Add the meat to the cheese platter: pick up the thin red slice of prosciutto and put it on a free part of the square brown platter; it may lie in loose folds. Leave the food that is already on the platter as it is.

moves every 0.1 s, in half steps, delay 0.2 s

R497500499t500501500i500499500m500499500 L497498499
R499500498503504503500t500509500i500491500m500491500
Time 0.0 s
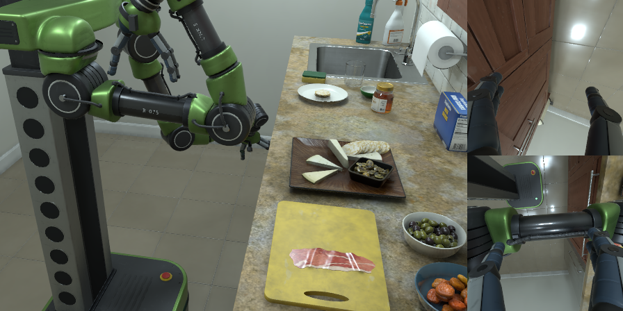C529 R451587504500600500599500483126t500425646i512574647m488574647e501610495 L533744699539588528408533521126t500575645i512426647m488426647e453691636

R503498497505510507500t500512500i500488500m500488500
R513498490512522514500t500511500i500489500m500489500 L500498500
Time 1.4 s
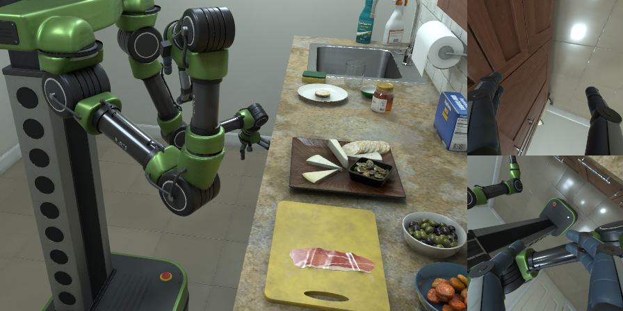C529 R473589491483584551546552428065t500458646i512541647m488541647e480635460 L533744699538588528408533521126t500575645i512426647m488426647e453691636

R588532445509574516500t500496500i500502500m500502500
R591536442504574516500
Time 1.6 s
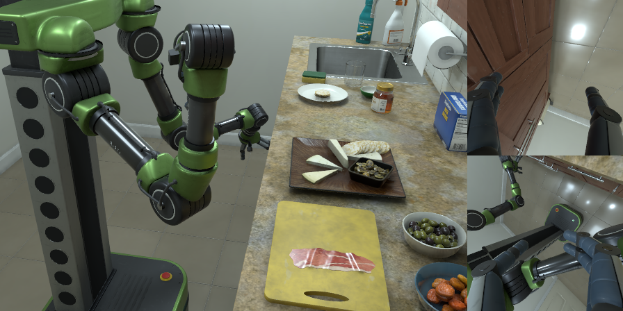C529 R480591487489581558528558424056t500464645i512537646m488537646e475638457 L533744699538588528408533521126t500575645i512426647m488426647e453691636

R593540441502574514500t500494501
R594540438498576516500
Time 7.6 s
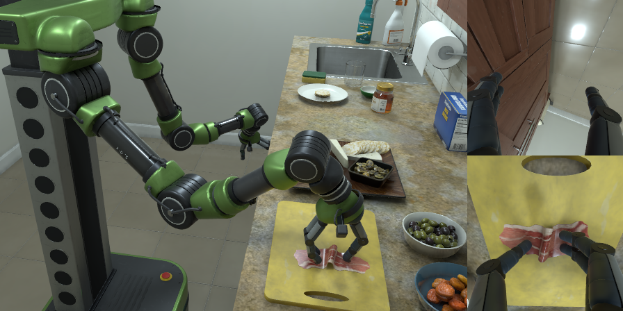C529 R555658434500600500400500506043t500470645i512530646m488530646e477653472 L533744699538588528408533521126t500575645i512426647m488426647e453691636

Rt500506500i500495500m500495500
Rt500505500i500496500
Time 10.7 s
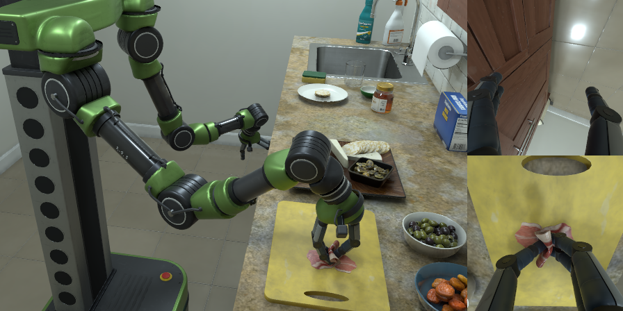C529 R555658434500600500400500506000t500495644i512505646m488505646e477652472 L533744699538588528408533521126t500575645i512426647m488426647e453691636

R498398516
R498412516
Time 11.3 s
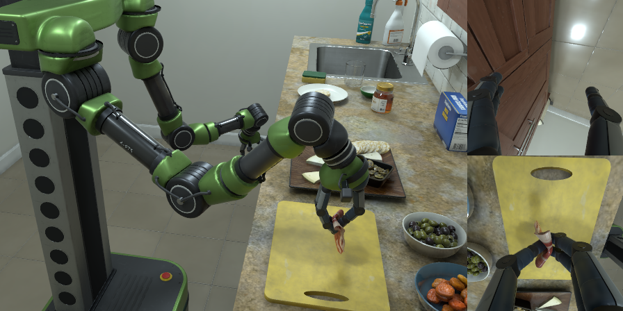C529 R555640437500600500400500506000t500495644i512505646m488505646e482642470 L533744699538588528408533521126t500575645i512426647m488426647e453691636

hold
hold
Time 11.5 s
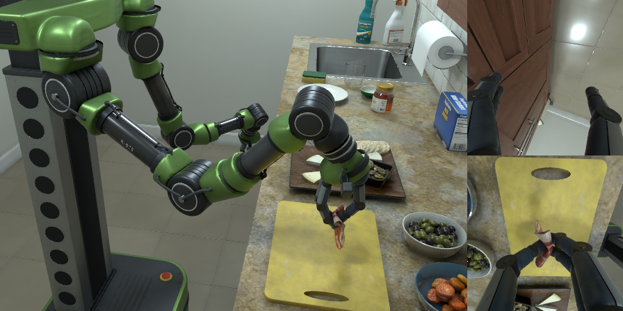C529 R555638437500600500400500506000t500495644i512505646m488505646e483641470 L533744699538588528408533521126t500575645i512426647m488426647e453691636

hold
hold
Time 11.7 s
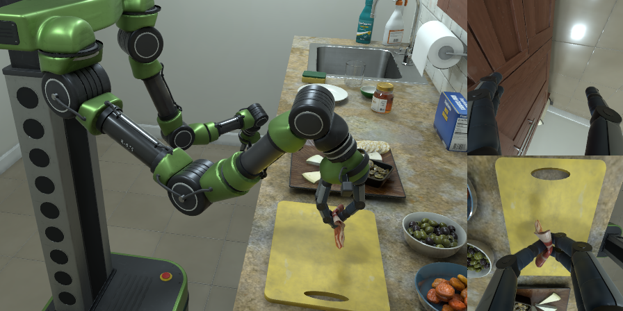C529 R555638437500600500400500506000t500495644i512505646m488505646e483641470 L533744699538588528408533521126t500575645i512426647m488426647e453691636

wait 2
R500498515500496500500
R501494534500492500500
R502490568500480500500
R504488600500470500500
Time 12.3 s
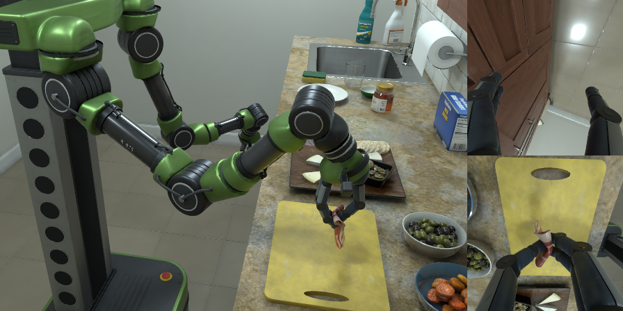C529 R555638437500600500400500506000t500495644i512505646m488505646e483641470 L533744699538588528408533521126t500575645i512426647m488426647e453691636

R504486623500464500500
R506486631500460500500
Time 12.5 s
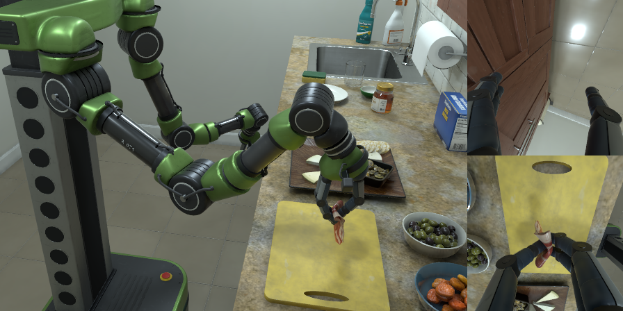C529 R555637442500600500400500502000t500495644i512505646m488505646e483642472 L533744699538588528408533521126t500575645i512426647m488426647e453691636

R505488636500460500500
R505490634500460500500
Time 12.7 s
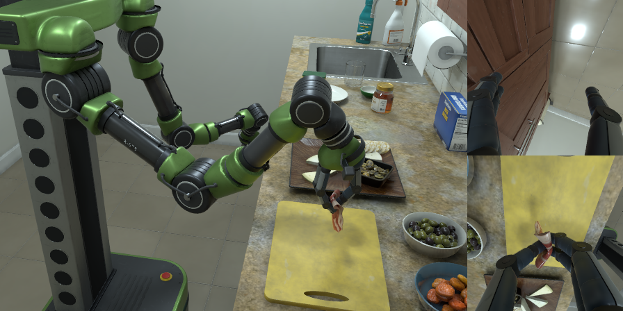C529 R556636451500600500400500492000t500495644i512504646m488505646e485643476 L533744699538588528408533521126t500575645i512426647m488426647e453691636

R505492636500460500500
R507494635500460500500
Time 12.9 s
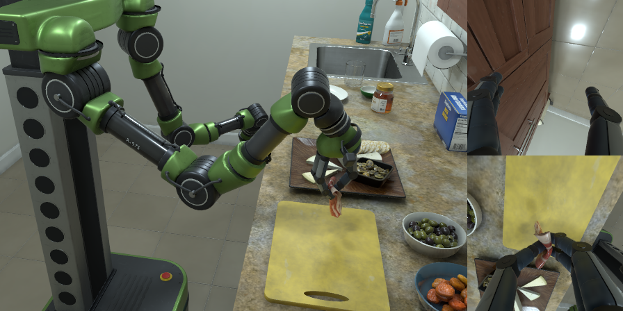C529 R556635462500600500402500481000t500495644i512504646m488505646e486644481 L533744699538588528408533521126t500575645i512426647m488426647e453691636

R505496636501460502500
R505498634501460502500
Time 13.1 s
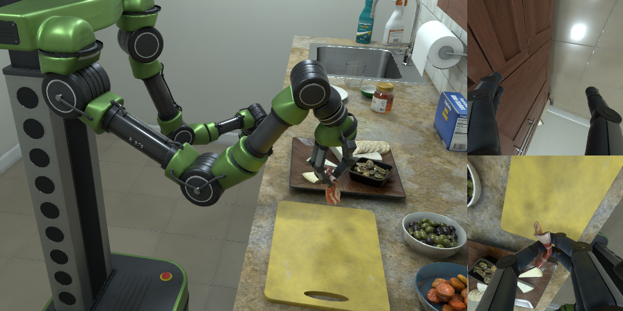C529 R557635473500600499405500470000t500495644i512504646m488505646e488645486 L533744699538588528408533521126t500575645i512426647m488426647e453691636

R505498634503460501500
R505500634502460499500
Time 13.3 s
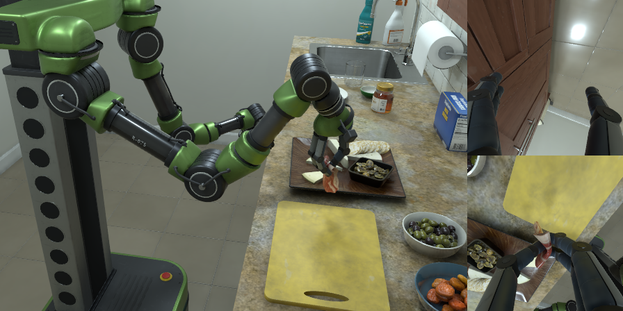C529 R558634484500600499409500459000t500495644i512504646m488505646e489646491 L533744699538588528408533521126t500575645i512426647m488426647e453691636

R505500636502458499500
R505500636500458500500
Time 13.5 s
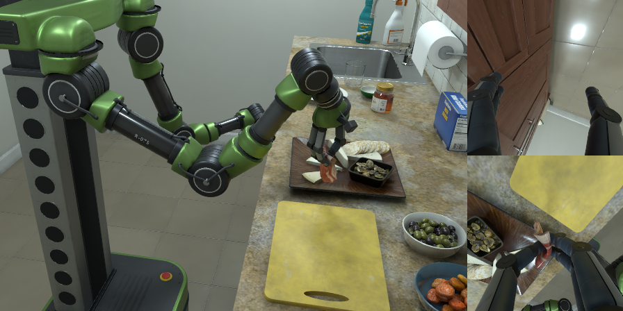C529 R558634495500600499414499449000t500495644i512504646m488505646e490646497 L533744699538588528408533521126t500575645i512426647m488426647e453691636

R507500635500460500500
R506502633500460500500
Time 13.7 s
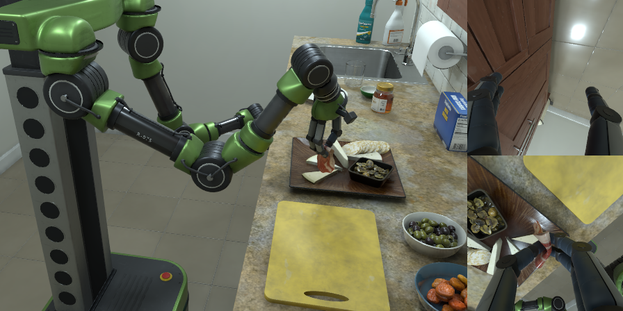C529 R559634503500600499419500442000t500495644i512504646m488505646e491646502 L533744699538588528408533521126t500575645i512426647m488426647e453691636

R506504633502460499500
R505508634502460499500
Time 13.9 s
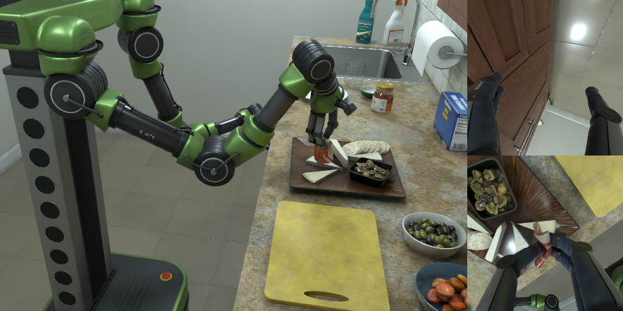C529 R560634517500600499428499431000t500495644i512504646m488505646e492645508 L533744699538588528408533521126t500575645i512426647m488426647e453691636

R504512632502460499500
R503516630500460500500
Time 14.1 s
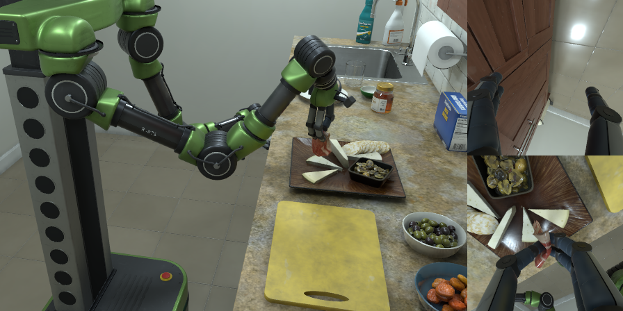C529 R561635528500600499436499423000t500495644i512504646m488505646e493644514 L533744699538588528408533521126t500575645i512426647m488426647e453691636

R504516621500462500500
R505516608502466499500
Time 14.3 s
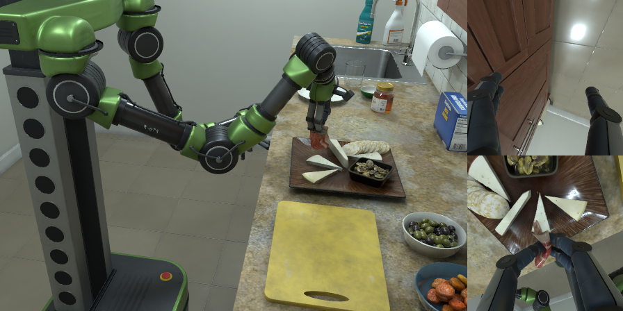C529 R561636539500600499445499416000t500496644i512504646m488505646e493643520 L533744699538588528408533521126t500575645i512426647m488426647e453691636

R503514583502474499500
R501510556502482499500
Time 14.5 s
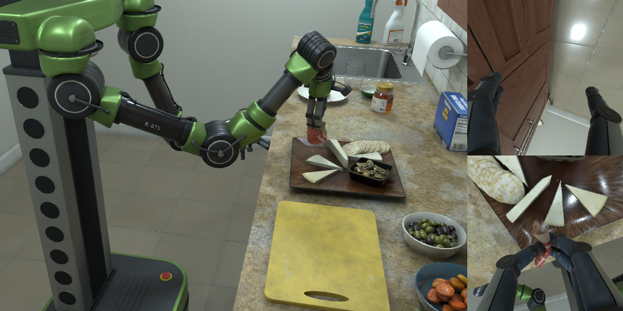C529 R562637550500600499455499411000t500496644i512504646m488505646e493642525 L533744699538588528408533521126t500575645i512426647m488426647e453691636

R499506529
hold
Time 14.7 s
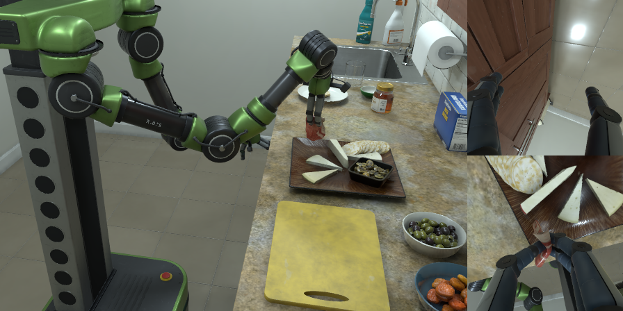C529 R563639558500600499463499407000t500496644i512504646m488505646e493640529 L533744699538588528408533521126t500575645i512426647m488426647e453691636

R497500503
hold
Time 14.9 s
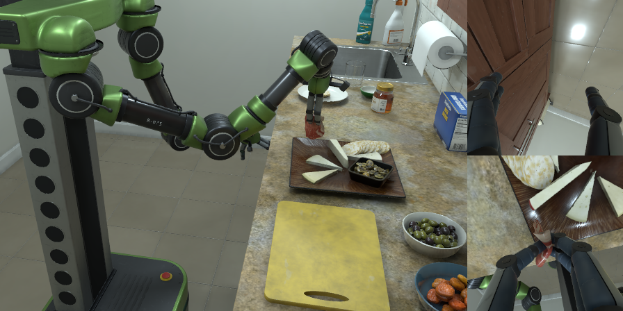C529 R563639561500600499466499406000t500496644i512504646m488505646e493640531 L533744699538588528408533521126t500575645i512426647m488426647e453691636

R497498499
hold
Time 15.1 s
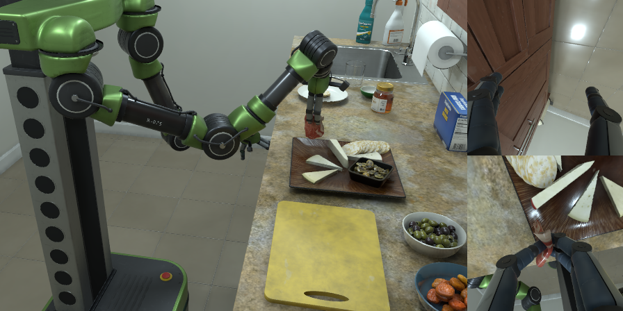C529 R563640562500600500466500406000t500496644i512504646m488505646e493640531 L533744699538588528408533521126t500575645i512426647m488426647e453691636

hold
hold
R498498494
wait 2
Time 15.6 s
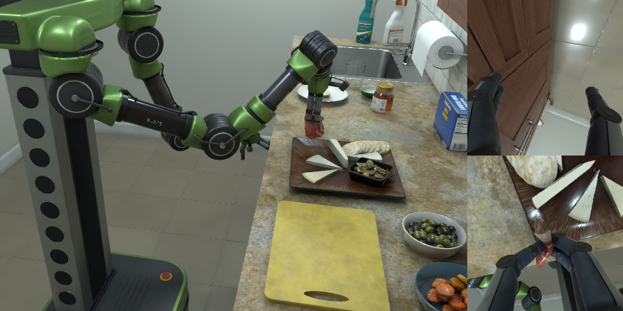C529 R563640562500600500466500406000t500496644i512504646m488505646e493640531 L533744699538588528408533521126t500575645i512426647m488426647e453691636

R497498497
hold
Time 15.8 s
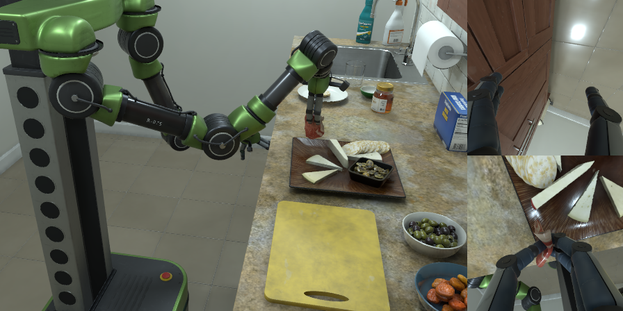C529 R563640561500600500466500406000t500496644i512504646m488505646e493640531 L533744699538588528408533521126t500575645i512426647m488426647e453691636

hold
R495508498500498500500
R493520499
R490536496500496500500
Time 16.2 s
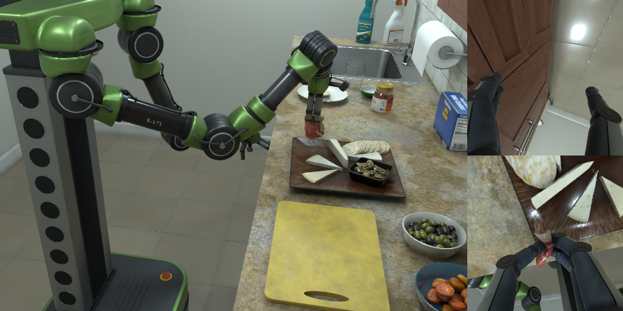C529 R563640561500600500466500406000t500496644i512504646m488505646e493640531 L533744699538588528408533521126t500575645i512426647m488426647e453691636

R488546492500494500500
R488552486500492500500
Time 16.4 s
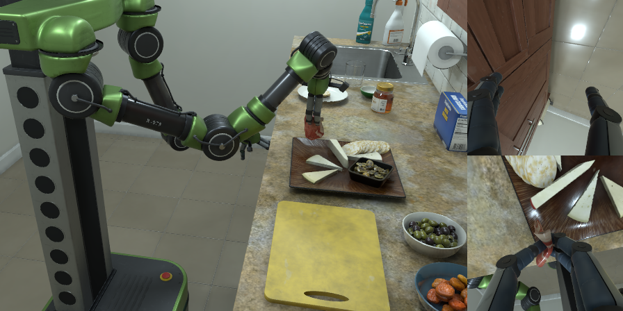C529 R563641561500600500467500406000t500496644i512504646m488505646e492641531 L533744699538588528408533521126t500575645i512426647m488426647e453691636

R487554479500492500500
R488548475
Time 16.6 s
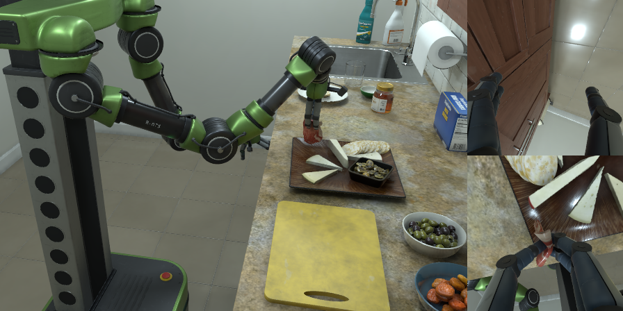C529 R562644561500600499468500405000t500496644i512504646m488505646e491644530 L533744699538588528408533521126t500575645i512426647m488426647e453691636

R489542472500494500500
R490530476
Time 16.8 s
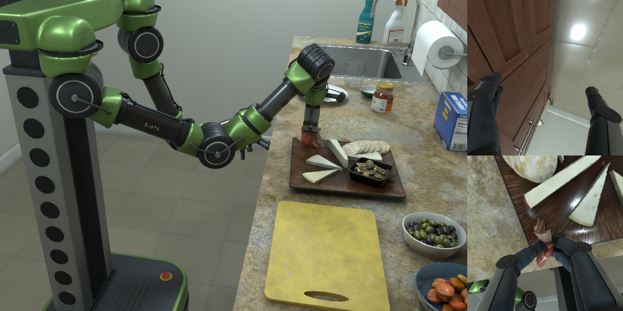C529 R561649559500600499470499404000t500496644i512504646m488505646e490647529 L533744699538588528408533521126t500575645i512426647m488426647e453691636

R493520481501496502500
R496510489
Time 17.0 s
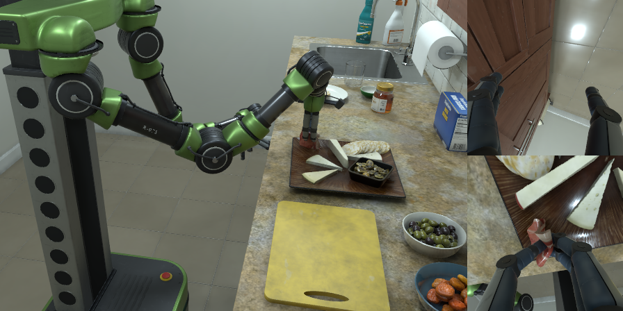C529 R560653557500600499472500404000t500496644i512504646m488505646e488650528 L533744699538588528408533521126t500575645i512426647m488426647e453691636

hold
hold
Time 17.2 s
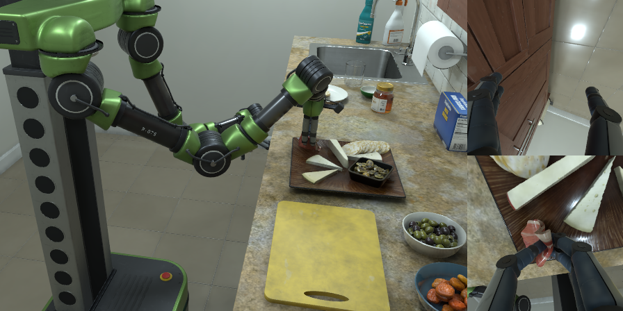C529 R560655556500600499473500404000t500496644i512504646m488505646e487651527 L533744699538588528408533521126t500575645i512426647m488426647e453691636

hold
hold
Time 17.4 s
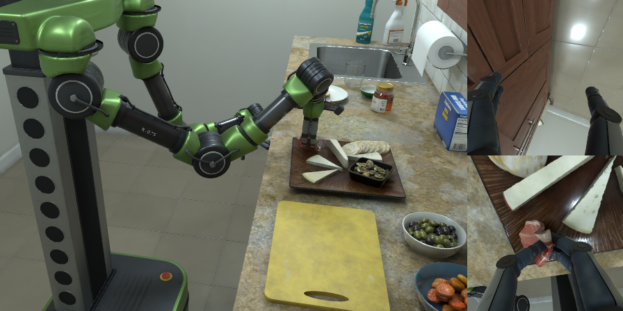C529 R560655555499600500473500404000t500496644i512504646m488505646e487652527 L533744699538588528408533521126t500575645i512426647m488426647e453691636

Rt500520488i500484492m500485492
Rt500500497i500503498m500503498
R497496499t500482501i500523501m500523501
Rt500468502i500530501m500529501
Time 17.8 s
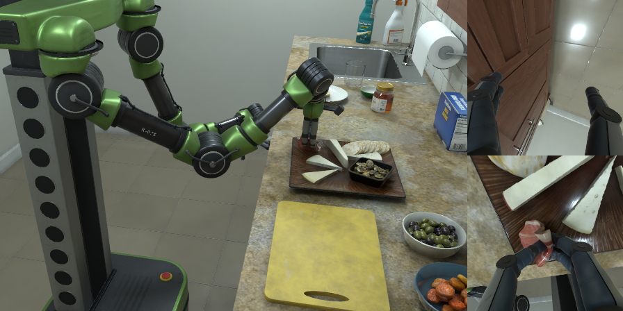C529 R560655555499600500473500404000t500496644i512504646m488505646e487652526 L533744699538588528408533521126t500575645i512426647m488426647e453691636

Rt500469502i500529501m500527501
Ri500516500
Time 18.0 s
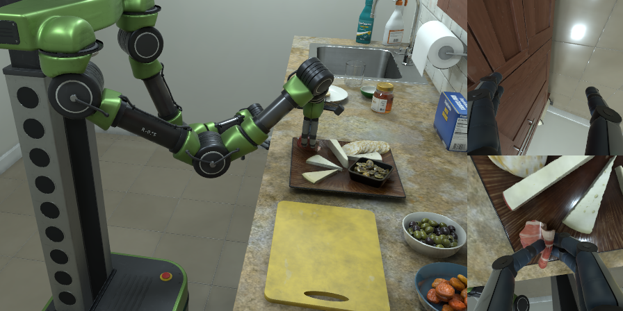C529 R560655555499600500473500404000t500493643i512509646m488510645e487652526 L533744699538588528408533521126t500575645i512426647m488426647e453691636

Rt500493500i500506500
Ri500501500m500502500
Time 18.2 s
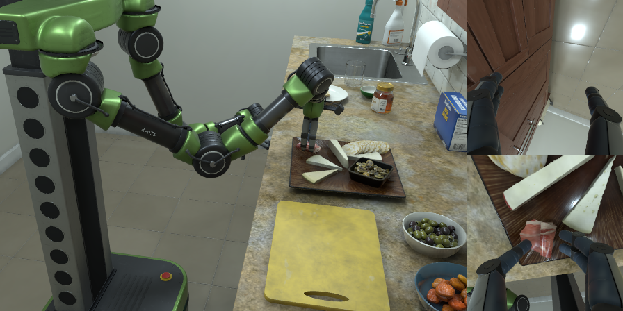C529 R560655555499600500473499404049t500466646i512533647m488532647e487651527 L533744699538588528408533521126t500575645i512426647m488426647e453691636

hold
R497496499
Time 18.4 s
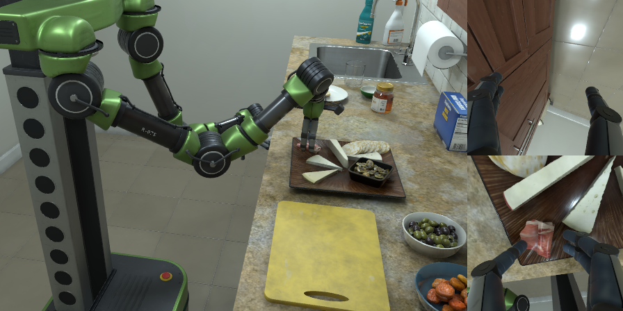C529 R560655555499600500473500404056t500462646i512536647m488536647e487651527 L533744699538588528408533521126t500575645i512426647m488426647e453691636

R497492499
R497488497
R497480497
R497468497501500497500
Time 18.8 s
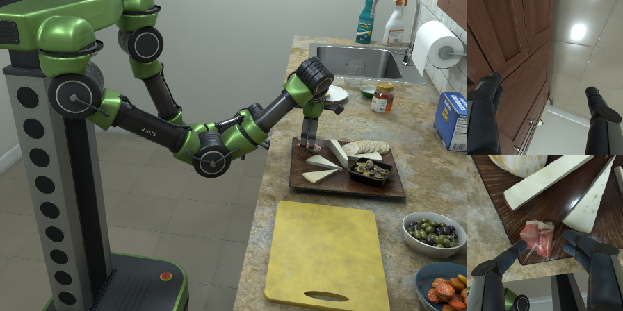C529 R560655555499600500473500404056t500463646i512536647m488536647e487651527 L533744699538588528408533521126t500575645i512426647m488426647e453691636

R497450499501504497500
R497428499503512492500
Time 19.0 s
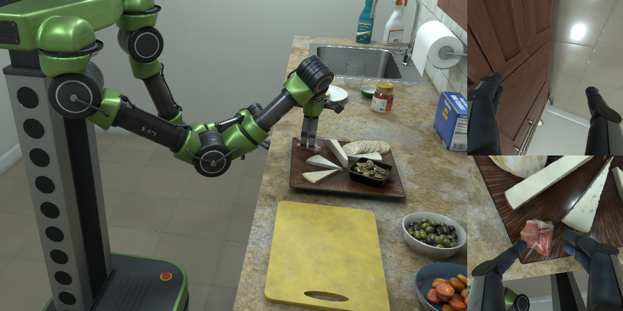C529 R559654555499600500473499404056t500463646i512536647m488536647e488651527 L533744699538588528408533521126t500575645i512426647m488426647e453691636

R497410497504520490500
R495400498507528486500
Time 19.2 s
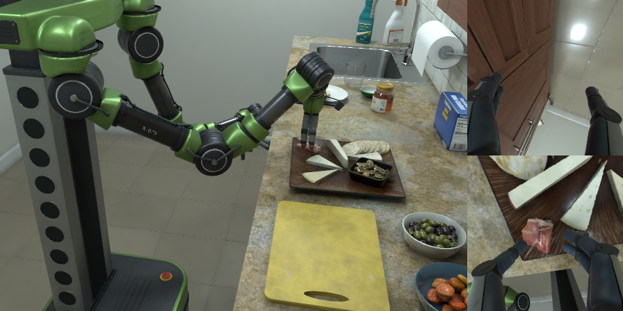C529 R559651555500600500473500404056t500463646i512536647m488536647e489649527 L533744699538588528408533521126t500575645i512426647m488426647e453691636

R495400498507532484500
R495406498507532484500
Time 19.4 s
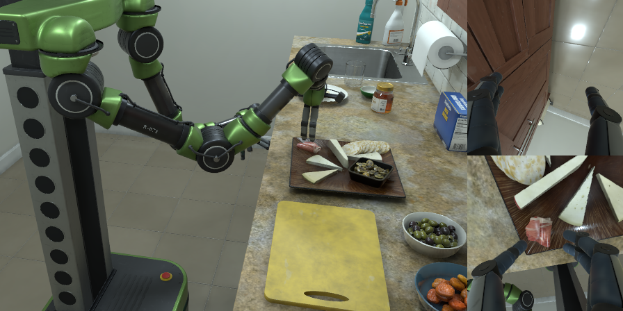C529 R560646555502600501470501405056t500463646i512536647m488536647e490647527 L533744699538588528408533521126t500575645i512426647m488426647e453691636

R495422498506526487500
R495440498505520491500
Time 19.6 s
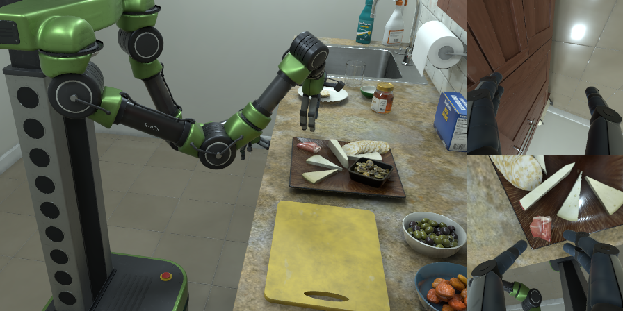C529 R559636555507600503461505408056t500463646i512536647m488536647e491645527 L533744699538588528408533521126t500575645i512426647m488426647e453691636

R497460497504514494500
hold
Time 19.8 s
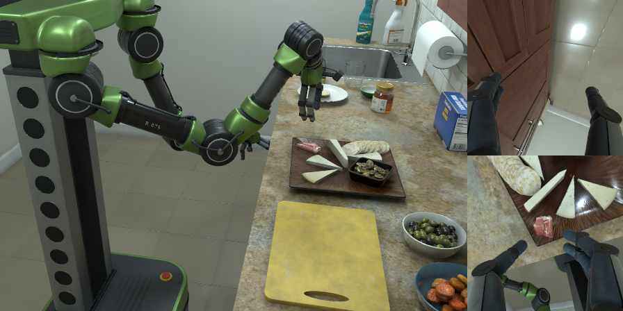C529 R559629555511599503453508412056t500463646i512536647m488536647e492642528 L533744699538588528408533521126t500575645i512426647m488426647e453691636

hold
hold
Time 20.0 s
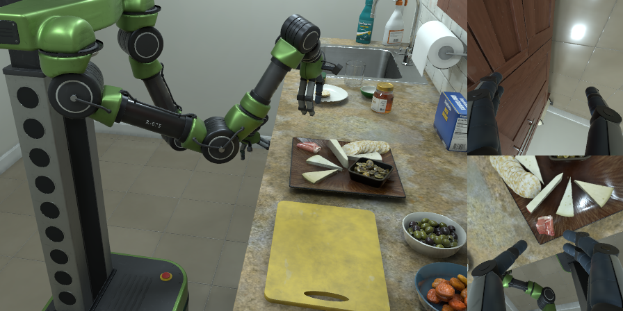C529 R559626555513599504450510414056t500463646i512536647m488536647e493641528 L533744699538588528408533521126t500575645i512426647m488426647e453691636

hold
hold
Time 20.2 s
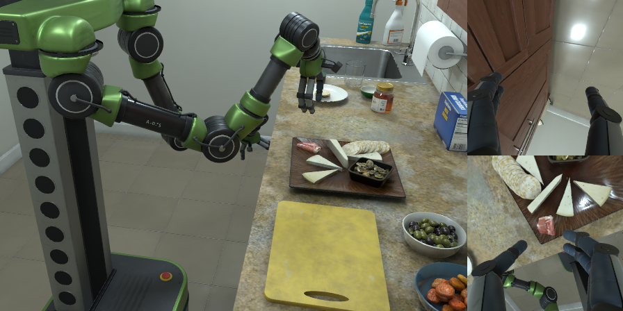C529 R559624555514599504448511415056t500463646i512536647m488536647e493641528 L533744699538588528408533521126t500575645i512426647m488426647e453691636

hold
hold
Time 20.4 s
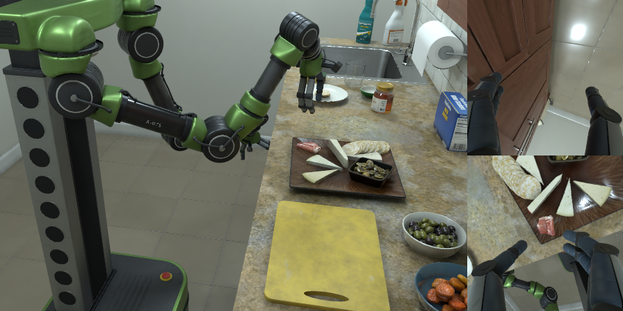C529 R559624555514599504448511415056t500463646i512536647m488536647e493641529 L533744699538588528408533521126t500575645i512426647m488426647e453691636

hold
hold
